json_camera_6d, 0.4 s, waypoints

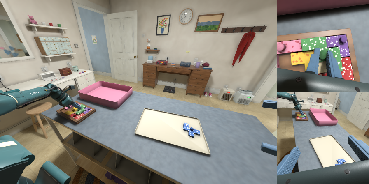R 294 72 205, -65 -10 75, 61 -67 43, 110. L -444 111 688, 36 59 72, 69 36 -63, 16. Base. Camera 485, 0 -88 -48
{"right": {"position": [0.294, 0.072, 0.205], "rotation": [-0.460, -0.737, -0.494, 0.606, -0.668, 0.432], "gripper": 0.110}, "left": {"position": [-0.444, 0.111, 0.688], "rotation": [0.630, -0.726, 0.277, 0.688, 0.356, -0.633], "gripper": 0.016}, "base": [0.000, 0.000, 0.000]}

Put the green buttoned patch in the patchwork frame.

{"right": {"position": [0.295, 0.072, 0.205], "rotation": [-0.461, -0.737, -0.494, 0.606, -0.668, 0.432], "gripper": 0.110}, "left": {"position": [-0.443, 0.114, 0.690], "rotation": [0.629, -0.727, 0.276, 0.688, 0.356, -0.632], "gripper": 0.007}, "base": [0.000, 0.000, 0.000]}
